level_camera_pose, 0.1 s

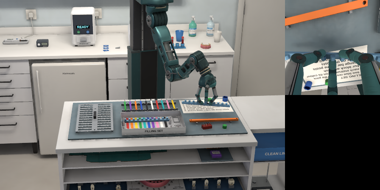R 345 1054 2266, 0 100 0, -79 0 61, 25, tips 0 -27 154, 22 13 152, -9 5 154. Base. Camera 1139, 0 41 91, 100 0 0
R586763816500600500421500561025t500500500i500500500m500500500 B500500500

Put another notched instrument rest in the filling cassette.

R574763810500600500419500558010t500502499i498499499m508495496
